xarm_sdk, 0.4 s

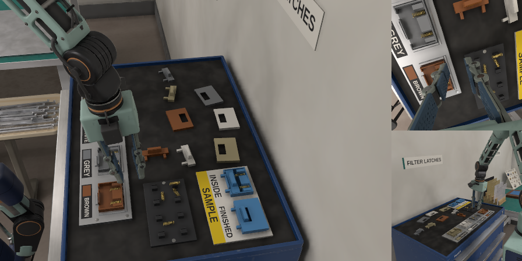R 443 -225 60, 14 0 -99, 99 0 14, 32. Camera 454 -837 716, 15 73 -67, 98 -18 2
arm.set_servo_cartesian([443.5, -225.1, 59.5, 171.8, -0.1, 89.8])
arm.set_gripper_position(195)

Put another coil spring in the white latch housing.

arm.set_servo_cartesian([490.7, -305.0, 58.5, 177.2, 0.0, 90.2])
